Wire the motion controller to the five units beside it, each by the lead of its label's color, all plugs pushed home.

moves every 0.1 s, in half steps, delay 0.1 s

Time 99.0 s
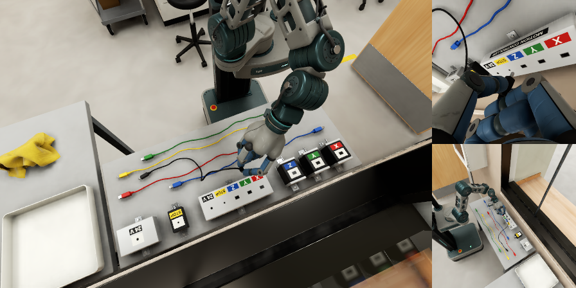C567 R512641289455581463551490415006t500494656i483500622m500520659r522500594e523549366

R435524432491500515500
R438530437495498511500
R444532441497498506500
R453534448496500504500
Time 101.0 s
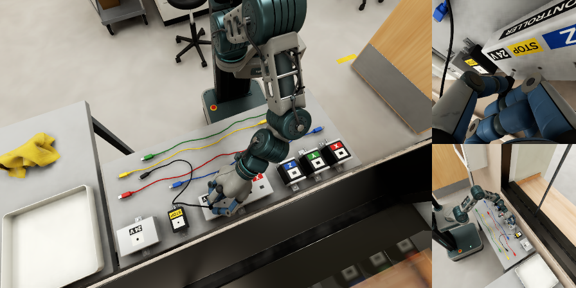C567 R491659266444571457553490416006t500494656i483500622m500520659r522500594e524565343

R500506500
hold
R500502500
hold
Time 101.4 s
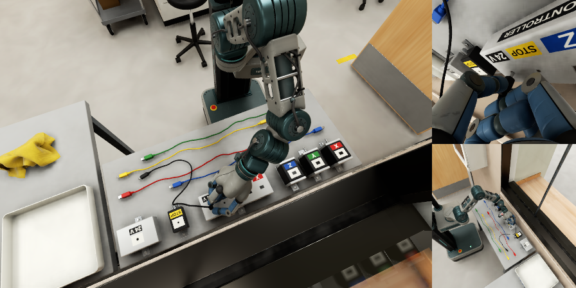C567 R491660266444571457553490415006t500494656i483500622m500520659r522500594e524565342

hold
R498504500
R498508500
R496512500
R496514500
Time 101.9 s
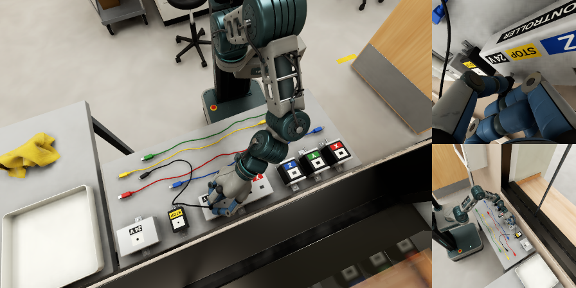C567 R490661266444571457553490416006t500494656i483500622m500520659r522500594e524566342

R496514500
R496516500
R496520500
R496522500e496516496
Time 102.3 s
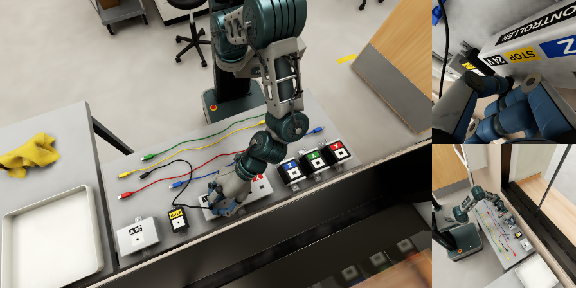C567 R490661266444571456553490416006t500495656i483500622m500521659r522500594e524566342

R494520499
R494522499
R494522499
hold
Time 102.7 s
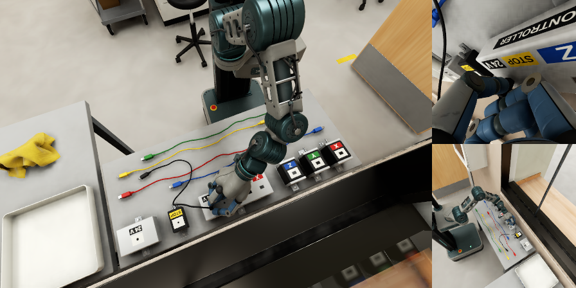C567 R490663266444570456553489416006t500496655i483500622m500521659r522500594e524568341

hold
R496512498
R498508500
R500504500
R500502500
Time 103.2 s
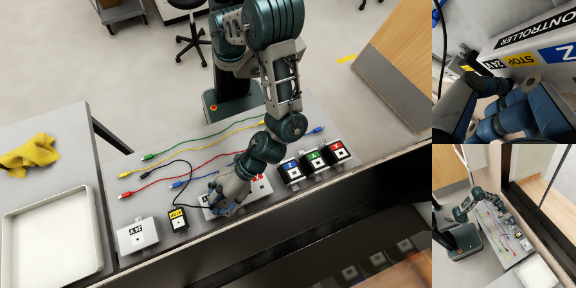C567 R490663266444571456553489416006t500496655i483500622m500521659r522500594e524568342

hold
hold
Rt500487500m500502498
Rt500488498m500506498
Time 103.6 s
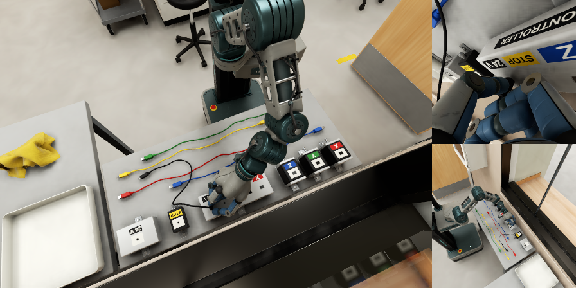C567 R490662266444571457553490416008t500494655i483500622m500521659r522500594e524567342

Rt500488498m500508499
Rt500485501m500506499
Rt500490504m500499500
Rt500495504m500495500
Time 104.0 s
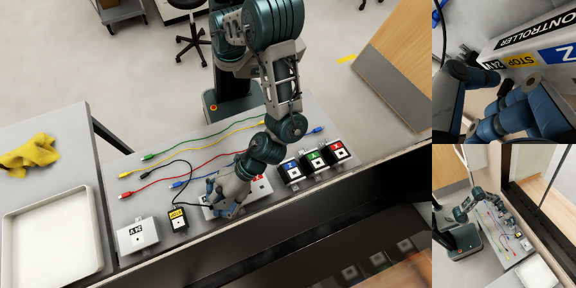C567 R490663266444571457553490415031t500478654i483500622m500528657r522500594e524568342

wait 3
Rm500499500
hold
hold
R504496500
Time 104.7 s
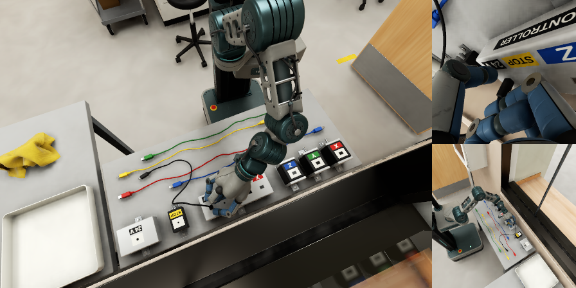C567 R490663266444571457553490416028t500476657i483500622m500523657r522500594e524568342

R508492501
R514480505
R519468512
R524452522502500496500
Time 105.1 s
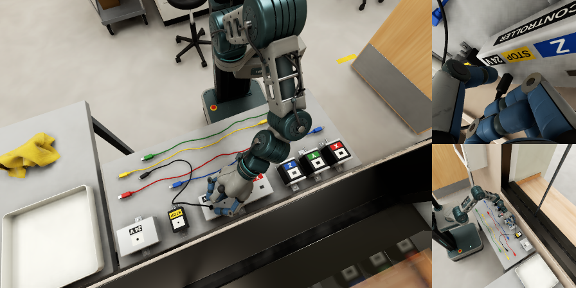C567 R492660267444571457553490415028t500476657i483500622m500523657r522500594e524566343

R527438532505500489500
R524422546510500483500
R519414556514500475500
R514406563517502468500
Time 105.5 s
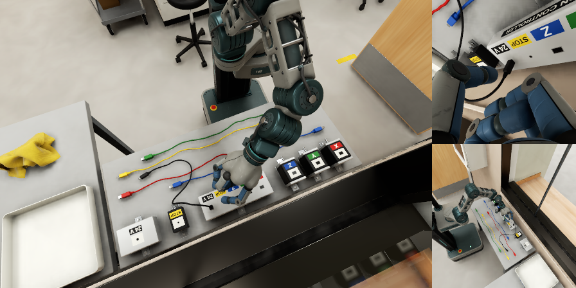C567 R498646274451578460552489415027t500476657i483500622m500522657r522500594e522557353

R512404569521502462500
R519414573524502458500
R523428576528502453500
R529454578529502449500
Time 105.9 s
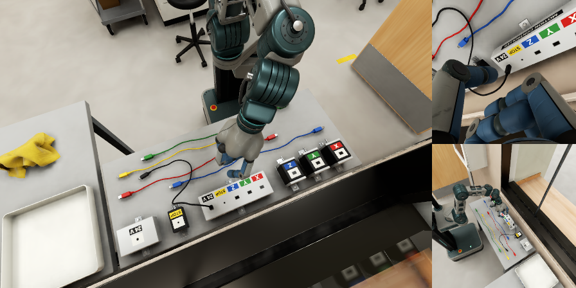C567 R503626292479595476547488413027t500476657i483500622m500522657r522500594e509545375

R536474581531500447500
R539492579531500447500
R539504575531502447500
R541514575531502447500
